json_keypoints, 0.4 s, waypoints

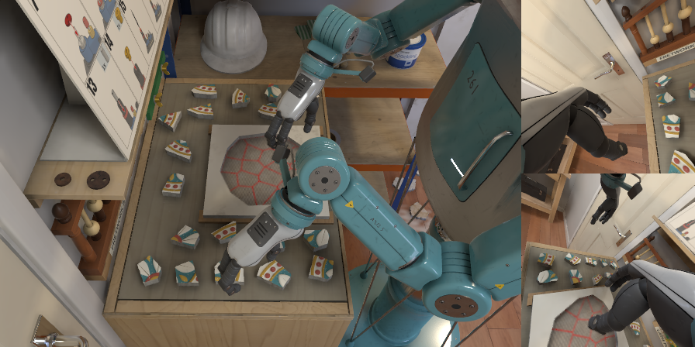R 393 -98 204, 0 0 -100, 76 65 0, 63, tips 15 8 124, 21 86 126, 4 86 125. L 483 189 205, 0 0 -100, -82 -57 0, 62, tips 15 -9 124, 21 -85 125, 4 -86 125. Base. Camera 486 497 842, -3 -62 -79, -100 3 1
{"right": {"points": [393.5, -98.6, 324.5, 361.7, -125.2, 204.5, 424.7, -71.2, 204.5], "thumb": [15.1, 7.8, 124.5], "index": [21.0, 85.8, 125.6], "middle": [4.2, 85.6, 125.4]}, "left": {"points": [483.3, 189.1, 324.7, 449.3, 165.8, 204.8, 516.5, 212.7, 204.7], "thumb": [15.3, -8.5, 124.5], "index": [21.2, -85.3, 125.2], "middle": [4.2, -85.5, 125.4]}, "base": [0.0, 0.0, 0.000]}

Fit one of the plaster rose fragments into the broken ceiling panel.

{"right": {"points": [393.6, -98.5, 223.9, 361.6, -125.4, 104.0, 424.9, -71.0, 103.9], "thumb": [15.3, 7.4, 124.5], "index": [21.0, 86.3, 125.6], "middle": [4.2, 85.7, 125.4]}, "left": {"points": [483.3, 189.1, 223.4, 449.3, 165.8, 103.4, 516.6, 212.7, 103.3], "thumb": [15.4, -7.9, 124.5], "index": [21.2, -85.5, 125.2], "middle": [4.2, -85.9, 125.3]}, "base": [-0.1, -0.2, 0.000]}
